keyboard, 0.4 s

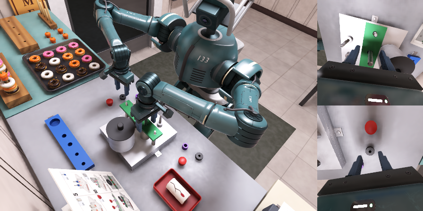R -112 710 681, -1 100 0, -78 0 62, 46. L 7 650 451, 1 100 -1, -75 0 -66, 58. Base. Camera 771, 6 76 64, 100 -8 0

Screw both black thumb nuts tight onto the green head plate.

L> d2 r59 s1 q9 x12
